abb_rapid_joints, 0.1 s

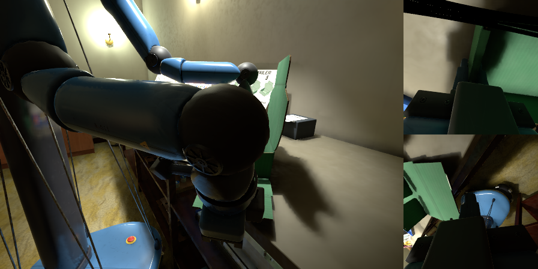R joints 30 16 74 26 -98 -17, 491 -343 24, 9 45 -89, -18 -87 -46, 0. L joints -16 28 60 4 -88 4, 577 59 31, -2 -7 -100, -20 -98 8, 13. Torso joints 738. Base. Camera 457 -604 272, -3 95 -32, 100 3 0
T_ROB_R: MoveAbsJ [30.2,15.8,73.6,26.0,-97.7,-16.9], vmax, fine, tool0;
T_ROB_R: g_MoveTo 0.0;
T_ROB_L: MoveAbsJ [-15.6,28.2,60.0,4.4,-88.0,3.7], vmax, fine, tool0;
T_ROB_L: g_MoveTo 12.9;
Set_torso [738.4];
Set_base [0.0,0.0,0.0];

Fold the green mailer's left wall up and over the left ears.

T_ROB_R: MoveAbsJ [29.6,15.7,73.5,26.0,-97.2,-16.5], vmax, fine, tool0;
T_ROB_L: MoveAbsJ [-15.5,28.2,59.7,4.7,-87.7,3.6], vmax, fine, tool0;
T_ROB_L: g_MoveTo 0.0;
Set_base [0.0,-0.1,0.0];
